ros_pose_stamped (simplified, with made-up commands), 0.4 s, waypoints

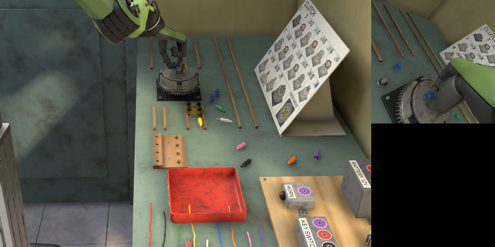R 375 -508 89, -13 -12 -98, 55 -83 3, 3, tips 15 34 124, 16 60 125, 6 44 69, -10 40 61. Base. Camera -1152 -597 814, 85 3 -53, 5 -100 3
pose: {position: {x: 0.3753, y: -0.5080, z: 0.0885}, orientation: {x: 0.955, y: 0.285, z: -0.079, w: 0.040}}
gripper: {position: 0.0033}
thumb: {thumb_x: 0.0154, thumb_y: 0.0336, thumb_z: 0.1238}
index: {index_x: 0.0156, index_y: 0.0602, index_z: 0.1246}
middle: {middle_x: 0.0063, middle_y: 0.0437, middle_z: 0.0691}
ring: {ring_x: -0.0098, ring_y: 0.0401, ring_z: 0.0608}
base: {forward: 0.0000, left: 0.0000, turn_left: 0.000}

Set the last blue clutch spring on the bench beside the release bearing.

pose: {position: {x: 0.3753, y: -0.5080, z: 0.1185}, orientation: {x: 0.955, y: 0.285, z: -0.079, w: 0.040}}
gripper: {position: 0.0000}
thumb: {thumb_x: 0.0162, thumb_y: 0.0432, thumb_z: 0.1209}
index: {index_x: 0.0166, index_y: 0.0512, index_z: 0.1216}
middle: {middle_x: 0.0063, middle_y: 0.0437, middle_z: 0.0653}
ring: {ring_x: -0.0098, ring_y: 0.0411, ring_z: 0.0571}
